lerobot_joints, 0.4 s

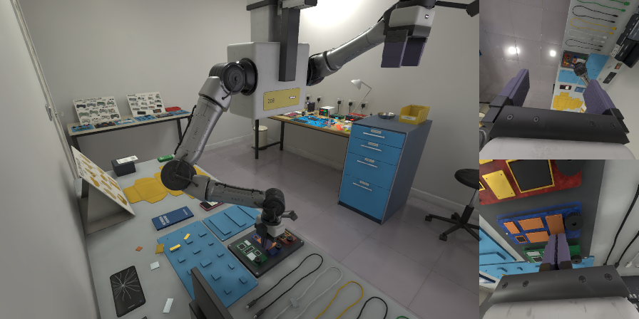R joints 3 42 -44 110 28 -87 -45, 300 -267 844, -3 -12 -99, 100 2 -4, 2. L joints 117 6 -92 76 116 -97 71, 508 -52 1435, 0 0 -100, 0 -100 0, 94. Torso joints 528. Base. Camera 752 -704 1449, -74 54 -40, 59 80 -2
{"right_j1.pos": 2.7, "right_j2.pos": 41.5, "right_j3.pos": -44.4, "right_j4.pos": 109.7, "right_j5.pos": 27.6, "right_j6.pos": -87.4, "right_j7.pos": -44.5, "right_grip.pos": 2, "left_j1.pos": 117.0, "left_j2.pos": 6.0, "left_j3.pos": -92.4, "left_j4.pos": 75.6, "left_j5.pos": 116.0, "left_j6.pos": -97.0, "left_j7.pos": 70.7, "left_grip.pos": 100, "t1.pos": 527.9, "forward.pos": 0.0, "left.pos": 0.0, "turn_left.pos": 0.0}

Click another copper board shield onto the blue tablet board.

{"right_j1.pos": 1.7, "right_j2.pos": 41.2, "right_j3.pos": -43.6, "right_j4.pos": 110.1, "right_j5.pos": 28.9, "right_j6.pos": -84.4, "right_j7.pos": -44.5, "right_grip.pos": 6, "left_j1.pos": 117.0, "left_j2.pos": 6.0, "left_j3.pos": -92.4, "left_j4.pos": 75.7, "left_j5.pos": 116.0, "left_j6.pos": -97.0, "left_j7.pos": 70.8, "left_grip.pos": 100, "t1.pos": 527.9, "forward.pos": 0.0, "left.pos": 0.0, "turn_left.pos": 0.0}
